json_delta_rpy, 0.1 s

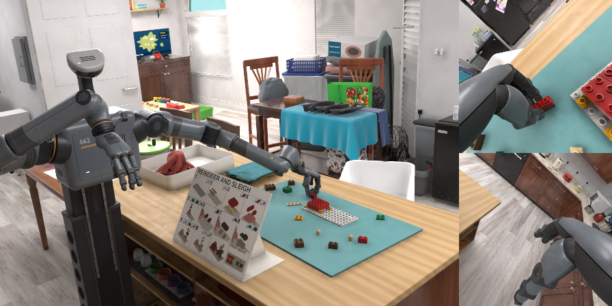R 495 -102 408, 0 0 -100, 100 0 0, 96, tips 17 -13 122, 29 106 123, 6 107 125, -18 107 121. L 358 818 35, 0 0 -100, -19 -98 0, 10, tips 16 -34 123, 25 -59 125, 6 -60 124, -13 -41 58. Base. Camera 1701 -639 862, -76 58 -30, 62 78 -8

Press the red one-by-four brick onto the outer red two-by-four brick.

{"left": {"position": {"x": -2.4, "y": -1.7, "z": 12.0}, "grip": 0.00, "thumb": {"thumb_x": 0.5, "thumb_y": 0.5, "thumb_z": 0.9}}}
